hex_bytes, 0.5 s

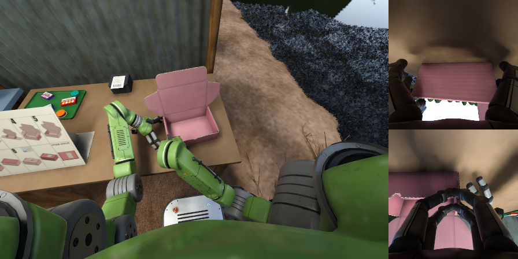R -106 587 284, -18 82 55, -95 0 -30, 0, tips 19 -6 146, 18 4 146, -18 5 147, -18 -5 146. L -164 643 364, 62 79 3, -10 4 99, 126, tips 18 91 136, 18 -90 136, -18 -90 136, -18 95 133. Base. Camera 674, 0 85 52, 100 0 0

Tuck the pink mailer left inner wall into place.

83F7FF887800800800FFF80A80380D80080080080080180C8008008008037FE8037FE7FF80C0008008008008008008008008008008007C481F800800800
